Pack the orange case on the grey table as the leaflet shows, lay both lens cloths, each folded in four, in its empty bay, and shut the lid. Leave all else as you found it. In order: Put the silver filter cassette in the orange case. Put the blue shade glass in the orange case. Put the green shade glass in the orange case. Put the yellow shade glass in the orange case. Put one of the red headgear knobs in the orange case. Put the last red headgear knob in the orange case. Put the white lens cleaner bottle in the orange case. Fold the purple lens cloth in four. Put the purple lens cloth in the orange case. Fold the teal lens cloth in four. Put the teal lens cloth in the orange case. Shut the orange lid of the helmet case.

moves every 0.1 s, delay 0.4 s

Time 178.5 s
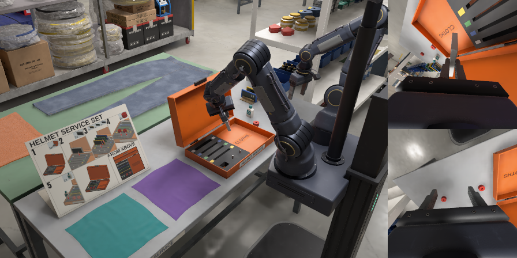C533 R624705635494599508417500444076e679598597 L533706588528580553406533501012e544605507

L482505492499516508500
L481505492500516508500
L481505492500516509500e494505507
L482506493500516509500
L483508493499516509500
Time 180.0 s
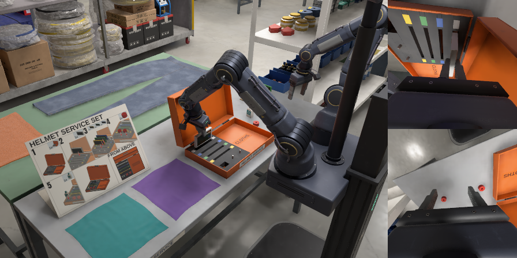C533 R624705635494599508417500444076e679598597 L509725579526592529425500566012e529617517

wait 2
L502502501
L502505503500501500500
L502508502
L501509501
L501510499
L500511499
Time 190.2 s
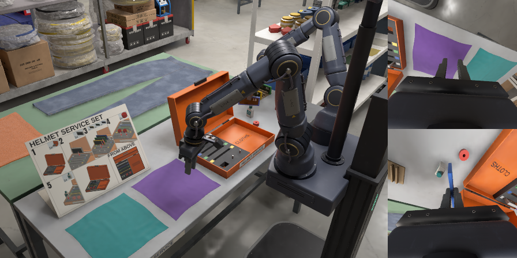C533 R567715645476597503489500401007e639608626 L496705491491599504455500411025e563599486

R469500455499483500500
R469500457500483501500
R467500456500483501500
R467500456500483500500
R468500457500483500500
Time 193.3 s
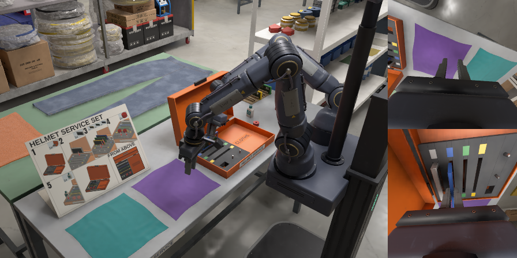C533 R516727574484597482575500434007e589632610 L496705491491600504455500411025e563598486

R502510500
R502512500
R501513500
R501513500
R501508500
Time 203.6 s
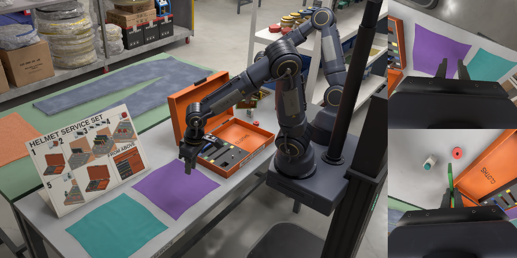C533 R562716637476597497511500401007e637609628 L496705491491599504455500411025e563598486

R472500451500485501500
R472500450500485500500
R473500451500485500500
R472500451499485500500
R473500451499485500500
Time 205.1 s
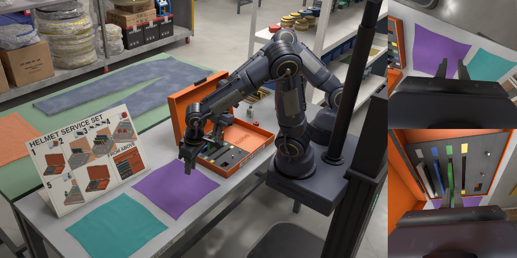C533 R522725567484597482575500433007e592626608 L496705491491599504455500411025e563598486

R501499500
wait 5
R502499501
hold
hold
hold
R502503500
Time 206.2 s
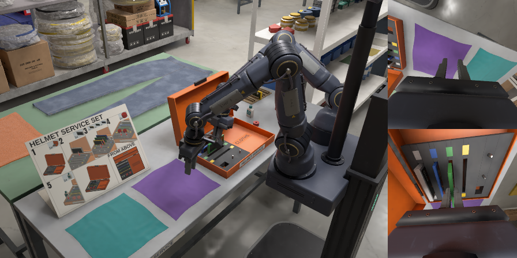C533 R523727568484597481575499434007e591628608 L496705491491600504455500411025e563598486

R503506499501500500500
R503508499
R501508500
R501510501
R501511501
R502513500
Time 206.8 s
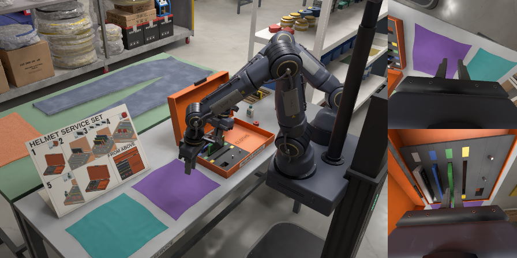C533 R523729568484597482575500434007e591628608 L496705491491600504455500411025e563598486

R502513500
R501508500
hold
hold
R502500500500500500513
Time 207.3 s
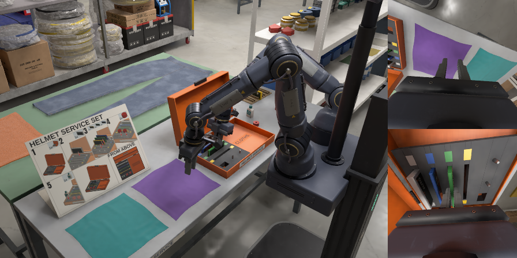C533 R523737568484597482575500434007e588632607 L496705491491600504455500411025e563598486

hold
hold
hold
R501500500
hold
R501492500
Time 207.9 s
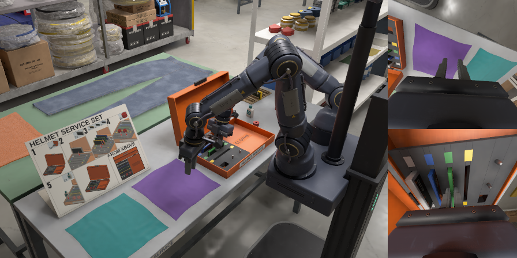C533 R523737568484597482575500434007e588632608 L496705491491599504455500411025e563598486

R501480500
R504468505500502500500
R509460516500505500500
R515466529500509500503
R520480542500514500500e529481520
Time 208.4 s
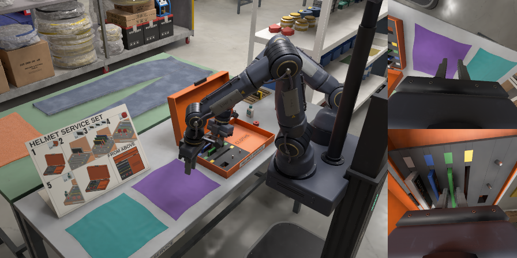C533 R523735568484597482575500434020e589630608 L496705491491600504455500411025e563598486

R524492549500517500504e529486521
R525496552500517500500
R526497551500517500500
R526497552500517500500
R526497552500517500503
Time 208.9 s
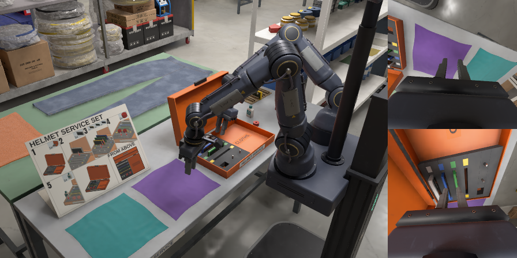C533 R528721579482597484565500424020e600621613 L496705491491599504455500411025e563598486

R525497551500517500500
R525497551500517500500
R526497552501517499500
R526497551501517499500
R525497550500517500500
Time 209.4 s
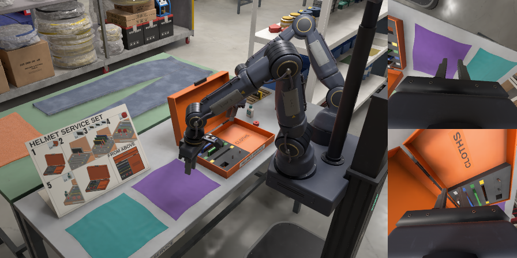C533 R541719607477597491538500408027e616614623 L496705491491600504455500411025e563599486

R526497552500517501503
R526497552500517500500
R526497553500517500500
R525497551500517500500
R526497552501517500500
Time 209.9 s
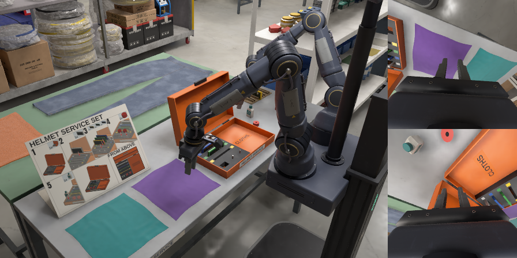C533 R555718638476597499504500400027e631611628 L496705491491599504455500411025e563599486

R525497551501517500500
R526497551500517500500
R526497550500517500500
R527497552501517500500
R526497551501517500500
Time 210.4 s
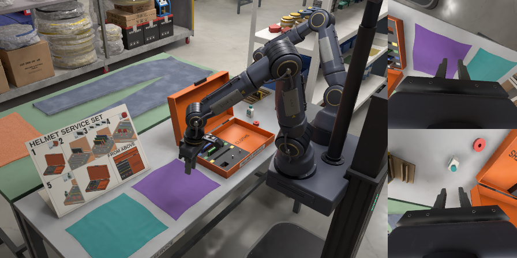C533 R567717663476597506475500403030e637612632 L496705491491599504455500411025e563599486

R525498550500517500500
R524499548500516500500
R520504539501513500500
R513512525501509500500
R506514512
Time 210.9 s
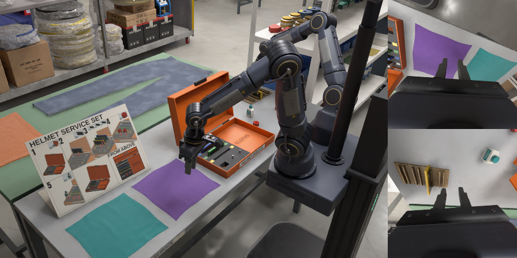C533 R580715691480597514446500416030e640616637 L496705491491599504455500411025e563599486

hold
hold
hold
hold
hold
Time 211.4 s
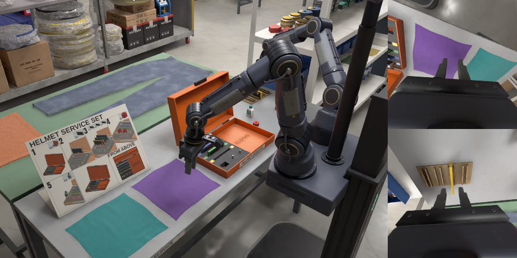C533 R589719709483597517430500428030e639623644 L496705491491599504455500411025e563599486

hold
R500499500500501501500
R500499499
R500499499500500500500
hold
hold
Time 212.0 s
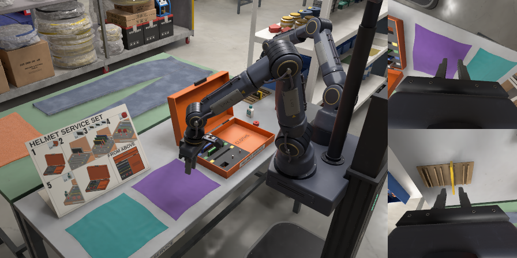C533 R588720709482597518430500428030e639623644 L496705491491599504455500411025e563599486

hold
R499510501
R497520503
R496529504
R495532504
R495528504
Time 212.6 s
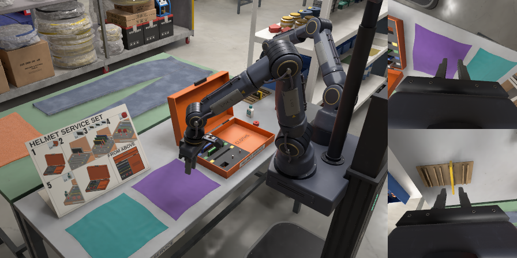C533 R588720709482597517430500428030e639623644 L496705491491599504455500411025e563599486

R497521504
R499511502
R500503500
R500499499
R500499499500500500470
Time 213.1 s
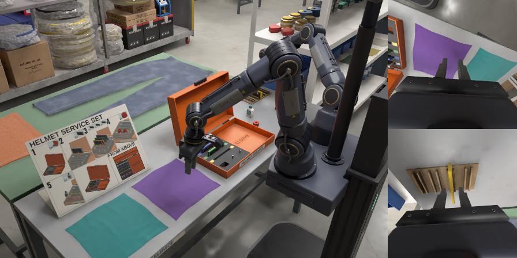C533 R586734711483597517430500428030e634632649 L496705491491599504455500411025e563599486

hold
hold
R501499499
hold
hold
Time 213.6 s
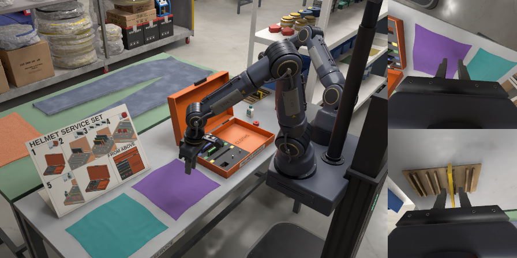C533 R585737712483597517430500429030e633634650 L496705491491599504455500411025e563599486

hold
hold
R501486500
R500473498500499500500
R497463486500496500500
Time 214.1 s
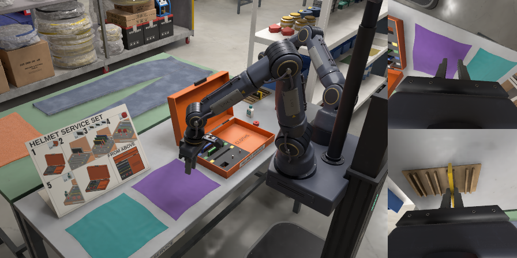C533 R585737712483597517430500429007e633634650 L496705491491599504455500411025e563599486

R494462473500492500500
R490469460500488500500
R487478451500485500500
R485485447500484500500
R485486445499483500500
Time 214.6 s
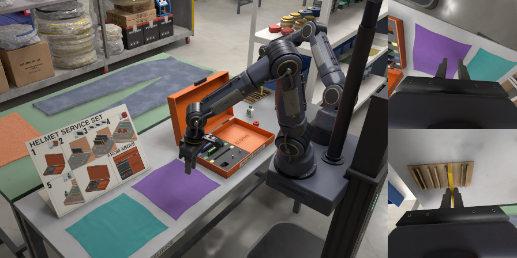C533 R584724706481597517434500425007e637625645 L496705491491599504455500411025e563599486

R485487445499483500500
R485488445500483500500
R484490445500484500500
R483491446499484500500
R482493446499483500500
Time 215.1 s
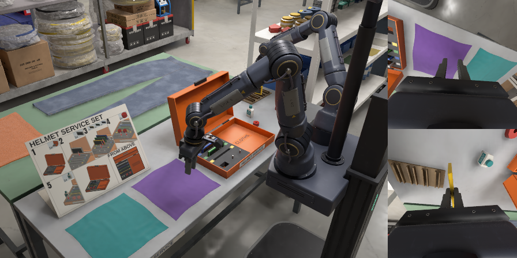C533 R576714679477597511459500409007e641613634 L496705491491600504455500411025e563599486

R481495446500483500500
R481497445500483500500
R481498446500484500500
R480500447499484500500
R479501447499483500500
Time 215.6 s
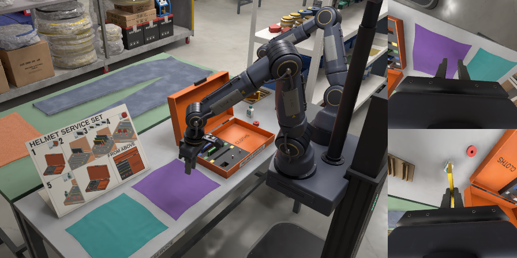C533 R567711649475597503489501401007e641607626 L496705491491599504455500411025e563599486

R480502448500483500500
R479502447500483500500e477504497
R478503448500484500500e475506496
R478504449500484501500
R478505448500484501500
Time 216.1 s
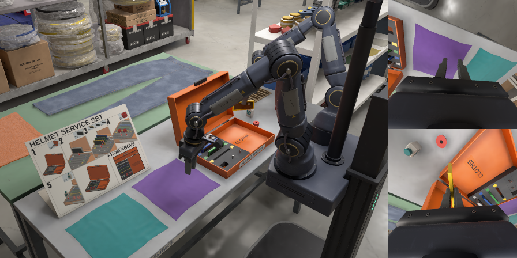C533 R556711621476597495520500402007e632607622 L496705491491599504455500411025e563599486

R478504448499484500500
R479505449499484500500
R478505449500484501500
R479505449500484501500
R480506452500484500500
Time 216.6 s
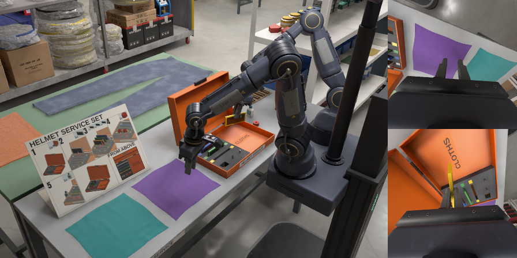C533 R545713595478597489546501411007e620610619 L496705491491599504455500411025e563599486

R483513459500487500500
R487520469500490501500
R494524483
R499523495
R501514500499500500500
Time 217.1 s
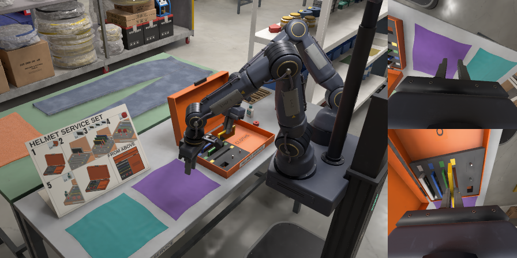C533 R533717568483597483570500429007e603617610 L496705491491599504455500411025e563599486

R502504501
hold
hold
R501499500
hold
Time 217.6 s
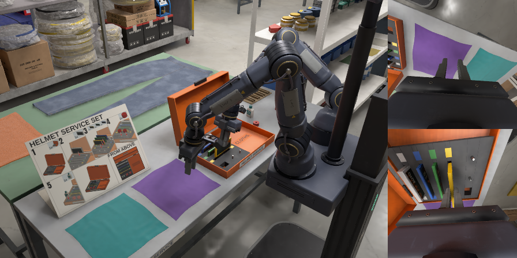C533 R530727561484597481575500434007e593624606 L496705491491599504455500411025e563599486

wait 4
R502499501
hold
hold
hold
R500503500
R499506500
R499508500
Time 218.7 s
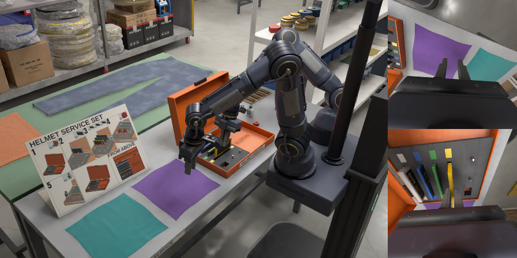C533 R530727562484597481575500434007e594624606 L496705491491600504455500411025e563599486

R501508500
R502510500
R501512500
R501514500
R501513500
R501508500
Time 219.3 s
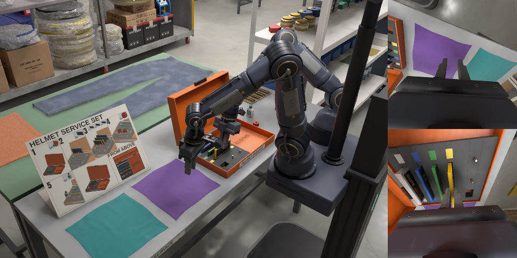C533 R530731562484597481575500434007e591626606 L496705491491600504455500411025e563599486

hold
hold
R502500500500500500513
hold
hold
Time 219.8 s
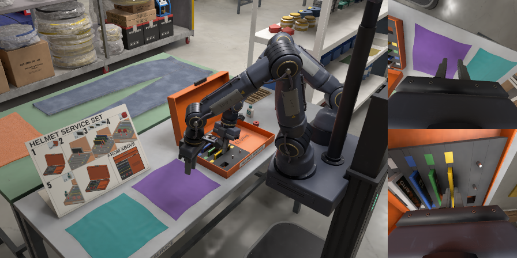C533 R530737562484597481575500434007e589629605 L496705491491599504455500411025e563599486

hold
hold
hold
R501493500
R501482500
R505473506500503499504
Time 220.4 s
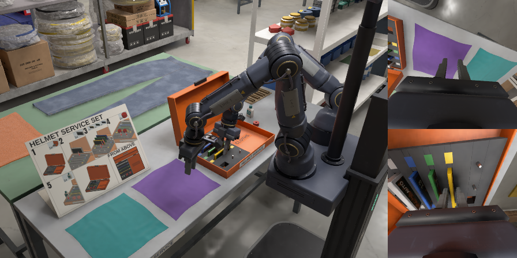C533 R530737562484597482575500434020e589629605 L496705491491600504455500411025e563599486

R513469517500508499500
R521476527500513499509
R526486533500517499500
R528495535500518498514
R529498536500519498500
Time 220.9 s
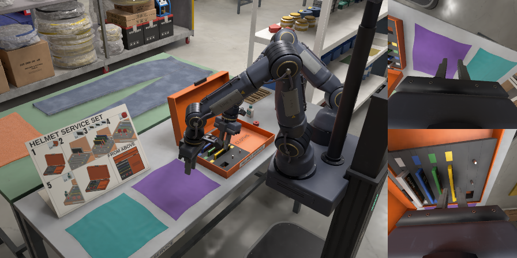C533 R531729563484597482573499431020e592625606 L496705491491600504455500411025e563599486

R528498535500518498505
R528498536500518498500
R528498536500519499504
R528498536500519499500
R529498536500518498504
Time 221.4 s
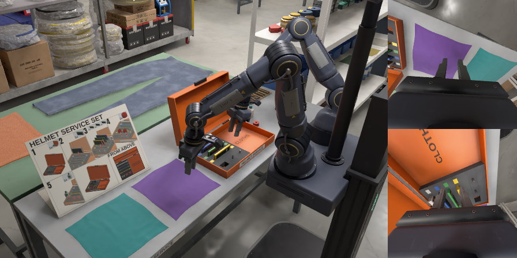C533 R544724582481597488547498412039e607614611 L496705491491600504455500411025e563599486

R529499535500518498500
R529499535500518498503
R529498535500518498500
R529498537500519498503
R528498536500518499500
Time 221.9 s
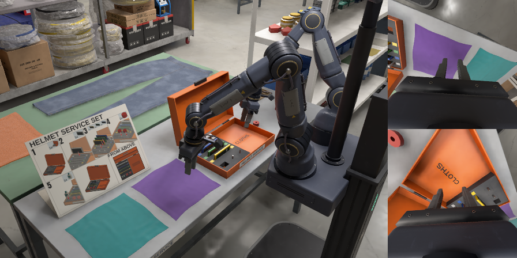C533 R559723601481598494515497401047e620608615 L496705491491600504455500411025e563599486

R529498536500518499500
R529498535500518498500
R529498535500518498503
R529499536500519498500
R529499535500519498500
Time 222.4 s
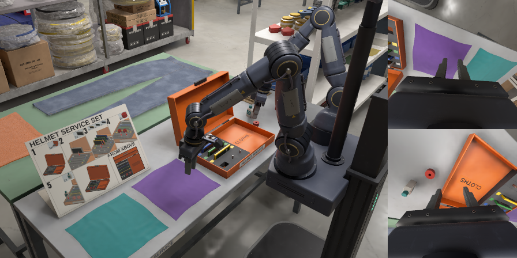C533 R575722623483598500477496403053e635604617 L496705491491600504455500411025e563599486

R529498535500519498500
R529497535500518499500
R529498535500518499500
R529498536500518498500
R529498535500518498500
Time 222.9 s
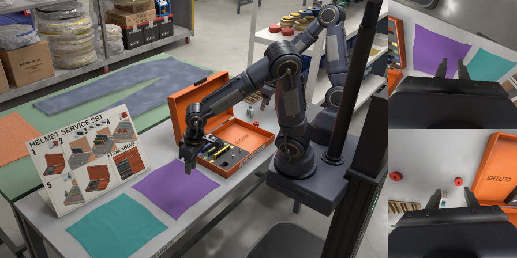C533 R588722640487599504448497415056e641603619 L496705491491600504455500411025e563599486

R529499535500519498500
R529499536501519498500
R527502533501517498500
R526507531500516499500
R520514523500512499500
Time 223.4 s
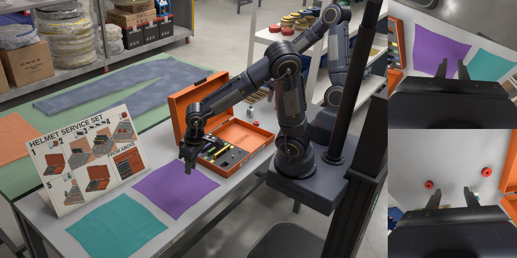C533 R605721661492599508420498440056e648604622 L496705491491599504455500411025e563599486

R510520512500506499500
R503518504
R500509500
R500502499501500501500
hold
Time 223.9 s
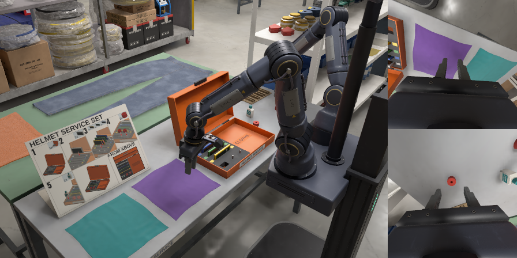C533 R616727675497600509408501461056e645608628 L496705491491599504455500411025e563599486

hold
hold
hold
hold
R500499499
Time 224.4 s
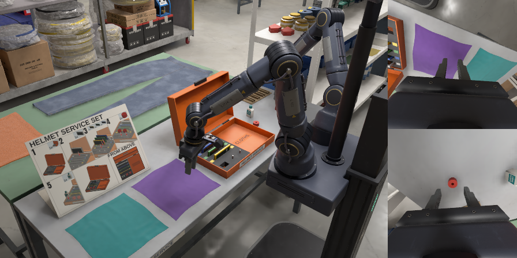C533 R616729675496599510408500461056e644609629 L496705491491599504455500411025e563599486

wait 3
R500509501500500500496
R499520503500500500491
R499528504
R499531504500501500488
R500528503
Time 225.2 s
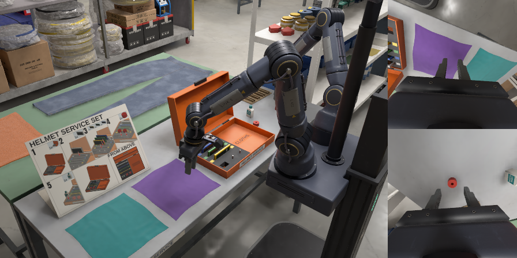C533 R615730675496599510408500461056e644609629 L496705491491599504455500411025e563599486

R500521502
R500511501
R501503500
hold
R501499499500500500460
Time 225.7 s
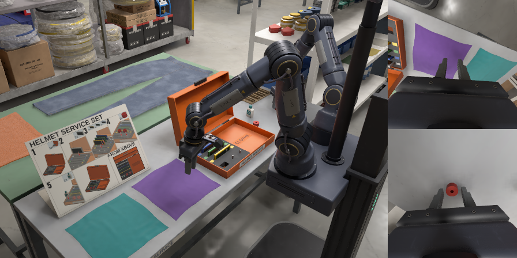C533 R615744677497600509407501462044e638617638 L496705491491599504455500411025e563599486

R501500500500500500460
R501500500500500500460
hold
R500499499
R500499499500500500469
hold
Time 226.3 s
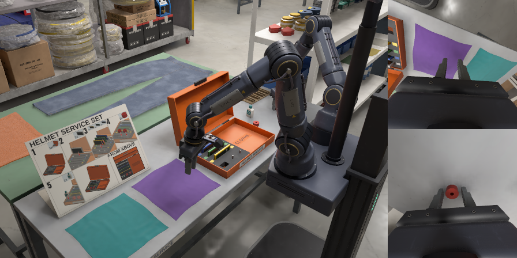C533 R614746677497599510407501462044e636619640 L496705491491599504455500411025e563599486

hold
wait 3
R501486499
R501472498
R501458495
R498452489500499500500
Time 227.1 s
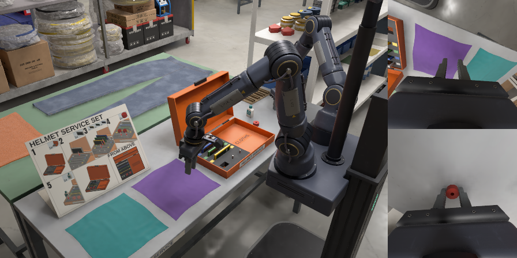C533 R614746677497599509407501462030e636619639 L496705491491599504455500411025e563599486

R489457477500496500500
R481470464499493500500e511481475
R474485455499491500500e504487480
R472495453500491500500
R470499452500491500500
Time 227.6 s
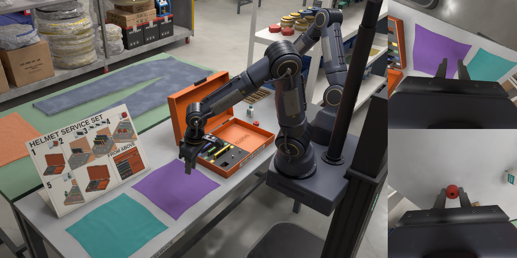C533 R613726672496599510408500460030e644607627 L496705491491599504455500411025e563599486

R471499451499491500500
R471499450499491500500
R471499451500491501500
R470499451500490501500
R470499451500490500500
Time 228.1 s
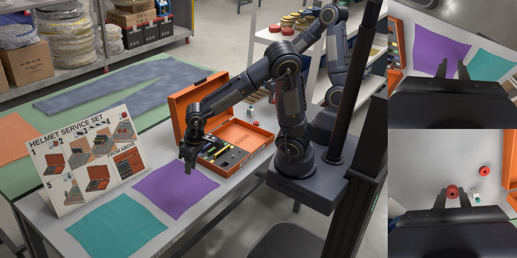C533 R599722650495599509415501447030e643603619 L496705491491600504455500411025e563599486

R471499452499491500500
R471499452499491500500
R471499451499491501500
R472499452500491501500
R471499453500491501500
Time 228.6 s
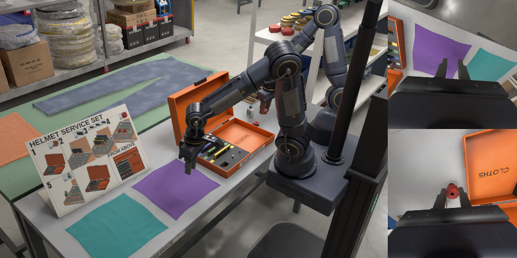C533 R583722623494599508426501433030e634601610 L496705491491599504455500411025e563599486

R471499452500491500500
R472499452499491500500
R471498451499490500500
R471498452500490500500
R471499452500491501500
